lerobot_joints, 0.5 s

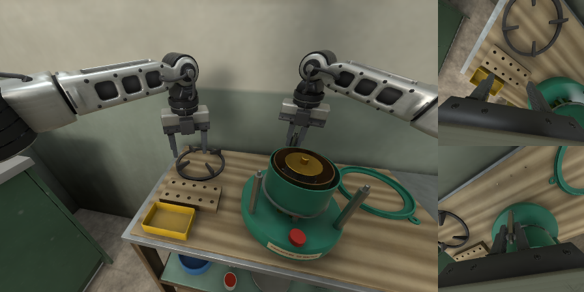R joints 92 52 -80 85 -90 102 -110, 495 -302 185, 0 0 -100, -58 -81 0, 17. L joints 99 7 -91 67 -81 94 -117, 507 4 183, 0 0 -100, 7 -100 0, 68. Torso joints 390. Base. Camera 127 -15 460, 81 -14 -58, -17 -99 0
{"right_j1.pos": 92.0, "right_j2.pos": 51.6, "right_j3.pos": -79.9, "right_j4.pos": 85.4, "right_j5.pos": -89.6, "right_j6.pos": 101.7, "right_j7.pos": -110.4, "right_grip.pos": 16, "left_j1.pos": 99.2, "left_j2.pos": 7.4, "left_j3.pos": -91.3, "left_j4.pos": 66.5, "left_j5.pos": -81.5, "left_j6.pos": 93.6, "left_j7.pos": -116.9, "left_grip.pos": 62, "t1.pos": 390.2, "forward.pos": 0.0, "left.pos": 0.0, "turn_left.pos": 0.0}

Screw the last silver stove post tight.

{"right_j1.pos": 92.3, "right_j2.pos": 51.7, "right_j3.pos": -80.6, "right_j4.pos": 85.6, "right_j5.pos": -89.4, "right_j6.pos": 101.3, "right_j7.pos": -47.8, "right_grip.pos": 8, "left_j1.pos": 99.1, "left_j2.pos": 7.4, "left_j3.pos": -91.4, "left_j4.pos": 66.5, "left_j5.pos": -81.5, "left_j6.pos": 93.5, "left_j7.pos": -116.9, "left_grip.pos": 63, "t1.pos": 391.3, "forward.pos": 0.0, "left.pos": 0.0, "turn_left.pos": 0.0}
